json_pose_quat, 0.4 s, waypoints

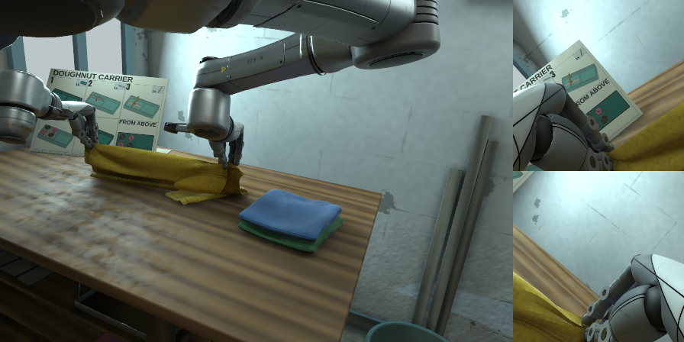R 682 -43 107, 42 9 -90, 88 19 43, 0, tips 17 41 134, 27 53 135, 5 53 136, -11 51 131. L 605 322 107, 41 9 -91, -89 -19 -42, 0, tips 17 -40 135, 25 -53 135, 7 -54 135, -11 -51 132. Camera -35 -429 344, 88 37 -30, 41 -91 8
{"right": {"position": [0.682, -0.043, 0.107], "rotation": [0.138, 0.612, 0.759, 0.172], "gripper": 0.000, "thumb": [0.017, 0.041, 0.134], "index": [0.027, 0.053, 0.135], "middle": [0.005, 0.053, 0.136], "ring": [-0.011, 0.051, 0.131]}, "left": {"position": [0.605, 0.322, 0.107], "rotation": [0.168, -0.759, 0.614, -0.137], "gripper": 0.000, "thumb": [0.017, -0.040, 0.135], "index": [0.025, -0.053, 0.135], "middle": [0.007, -0.054, 0.135], "ring": [-0.011, -0.051, 0.132]}}

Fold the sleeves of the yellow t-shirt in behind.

{"right": {"position": [0.683, -0.044, 0.108], "rotation": [0.135, 0.614, 0.760, 0.165], "thumb": [0.022, 0.077, 0.116], "index": [0.019, 0.033, 0.125], "middle": [0.005, 0.042, 0.129], "ring": [-0.011, 0.052, 0.131]}, "left": {"position": [0.606, 0.322, 0.107], "rotation": [0.165, -0.759, 0.615, -0.135], "thumb": [0.022, -0.079, 0.116], "index": [0.019, -0.032, 0.125], "middle": [0.006, -0.044, 0.129], "ring": [-0.011, -0.052, 0.131]}}
